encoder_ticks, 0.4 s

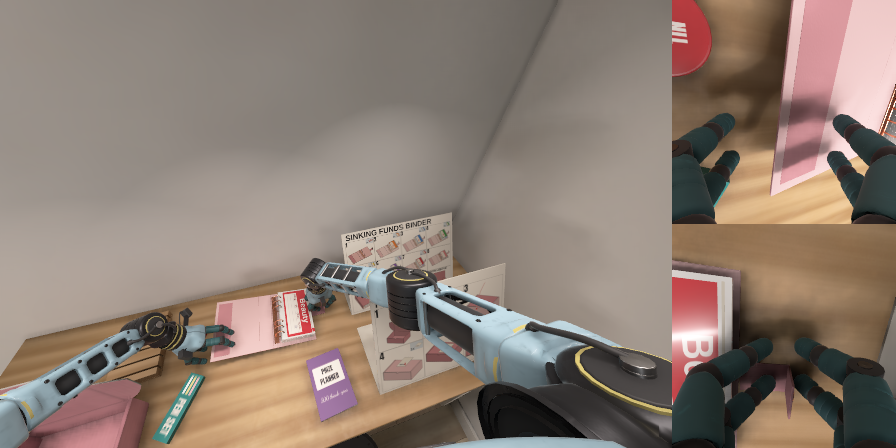R joints 51 6 -85 38 -124 58 -52, 533 -108 820, 11 -6 -99, 5 -100 7, 17, tips 18 -17 131, 19 17 131, -19 17 131, -19 -16 131. L joints 52 43 -90 64 -78 47 -79, 483 235 849, 3 -40 -92, 5 -92 40, 81, tips 18 49 131, 19 -49 131, -19 -49 131, -19 48 131. Torso joints 878. Base. Camera 131 -24 1584, 69 -24 -68, -33 -94 0
2631,2112,1086,2480,633,2712,1459,17,18,-17,131,19,17,131,-19,17,131,-19,-16,131,2641,2539,1027,2780,1164,2577,1155,81,18,49,131,19,-49,131,-19,-49,131,-19,48,131,878,0,0,2048

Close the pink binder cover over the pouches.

2628,2104,1082,2465,628,2703,1458,17,18,-16,131,19,17,131,-19,16,132,-19,-20,134,2650,2524,1007,2816,1121,2551,1230,81,18,49,131,19,-49,131,-19,-49,131,-19,49,131,878,0,0,2048
